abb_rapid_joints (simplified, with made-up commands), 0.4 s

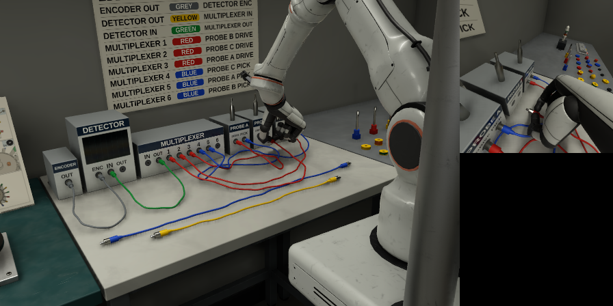R joints 9 41 90 -65 36 119, 787 -187 38, 39 13 -91, 11 -99 -9, 0, tips 26 51 155, 26 78 157, 9 64 90, -14 61 80, -31 59 72. Torso joints 542. Base. Camera -313 539 482, 83 -43 -34, -47 -88 -4
MoveAbsJ [8.6,41.4,89.9,-65.4,36.3,119.4], v10, fine, tool0;
g_MoveTo 0.0;
Set_thumb [25.6,51.3,154.8];
Set_index [26.0,77.9,157.0];
Set_middle [9.2,64.0,89.5];
Set_ring [-14.1,61.1,80.4];
Set_little [-31.1,59.1,72.4];
Set_torso [542.1];
Set_base [0.0,0.0,0.0];

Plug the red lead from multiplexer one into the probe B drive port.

MoveAbsJ [8.6,46.6,80.1,-59.0,38.9,107.8], v100, fine, tool0;
Set_thumb [26.7,56.8,152.3];
Set_index [26.7,73.9,155.0];
Set_middle [9.1,63.9,89.1];
Set_ring [-15.1,61.1,79.4];
Set_little [-30.3,58.9,72.9];
Set_base [0.0,-0.2,0.0];
